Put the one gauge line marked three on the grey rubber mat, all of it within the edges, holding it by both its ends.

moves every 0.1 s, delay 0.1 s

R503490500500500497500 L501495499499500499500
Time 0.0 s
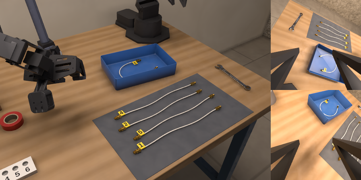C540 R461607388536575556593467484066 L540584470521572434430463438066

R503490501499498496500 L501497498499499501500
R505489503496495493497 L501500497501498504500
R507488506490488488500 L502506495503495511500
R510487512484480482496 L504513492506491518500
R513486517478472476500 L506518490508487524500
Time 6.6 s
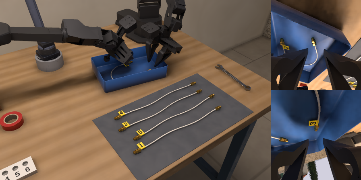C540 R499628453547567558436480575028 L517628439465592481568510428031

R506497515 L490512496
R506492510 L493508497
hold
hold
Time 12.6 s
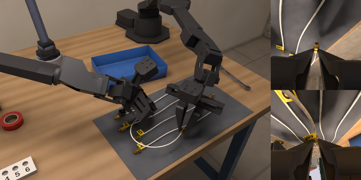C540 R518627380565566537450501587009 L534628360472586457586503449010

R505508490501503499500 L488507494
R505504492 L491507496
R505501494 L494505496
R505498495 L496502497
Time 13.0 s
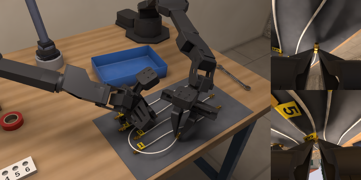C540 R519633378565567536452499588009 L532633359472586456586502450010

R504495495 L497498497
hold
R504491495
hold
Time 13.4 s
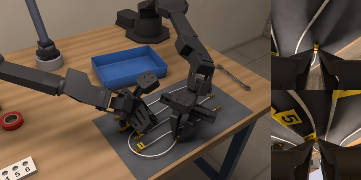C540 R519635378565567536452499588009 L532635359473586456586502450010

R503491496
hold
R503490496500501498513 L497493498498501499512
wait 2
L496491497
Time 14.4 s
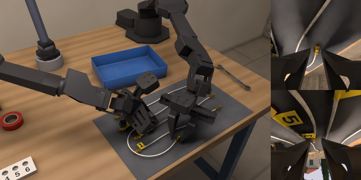C540 R519636378565567536452499588022 L532636359473586456586501450022

R497461493500502497506 L499464504497500499506
R492448492498502496500 L499453508495500497500
R488436492495503495514 L500441511491498494512
R480428494492504494500 L500432517487497491500
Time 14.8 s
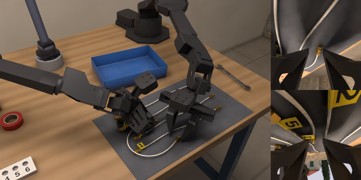C540 R517634377564569535453498588028 L531634361473587458586502449028

R472427497490505494514 L498429525485496489514
R462429501488504494500 L495430535484496487500
R456435504487504494515 L493435543484496486515
R452442504488503494500 L492442547484497487500
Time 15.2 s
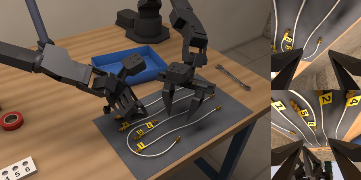C540 R508620374566571525458507591051 L532620369484585449588488454051

R453450501489503495506 L493451546486497489506
R461459500491502495500 L494460538488498491500
R472466499 L495468527491498494500
R485473500496500495500 L496475515493499496500
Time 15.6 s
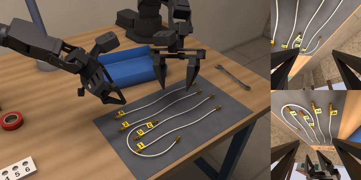C540 R493609374567573514462518591066 L530608383497579439587472459066

hold
hold
L497482500
hold
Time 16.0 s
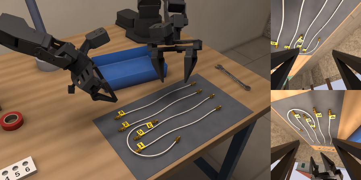C540 R489608373568573511462521590066 L530607387500578437586468461066

R501479504
hold
hold
hold
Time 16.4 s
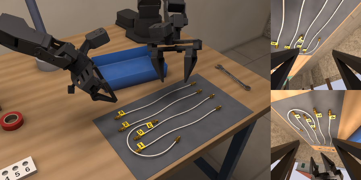C540 R489608373568573511462522590066 L530607388500578437586468461066

hold
hold
hold
hold
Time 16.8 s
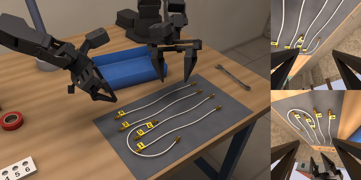C540 R489608373568573511462522590066 L530607388500578437586468461066

done
